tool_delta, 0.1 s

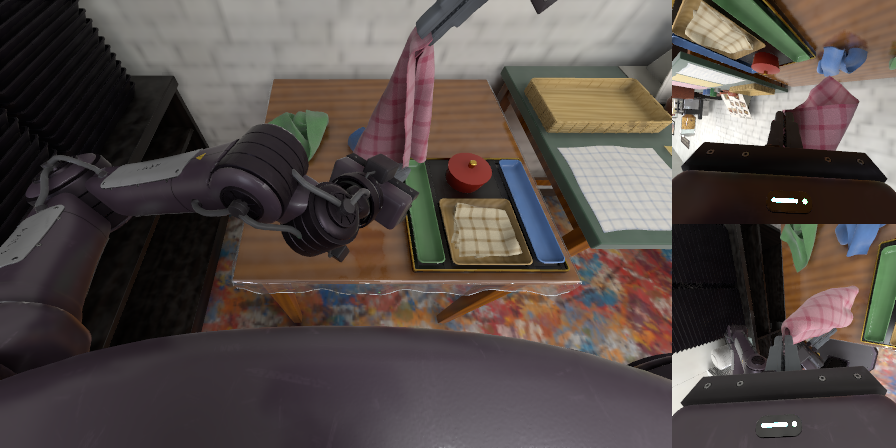R 101 140 321, -62 78 9, 78 62 2, 2. L 104 335 289, 58 43 69, -76 0 65, 2. Base. Head 0 60. Camera 1249, 0 87 50, 100 0 0

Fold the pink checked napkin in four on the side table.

R500500500500500500501 L500500499500500500499 B500500500
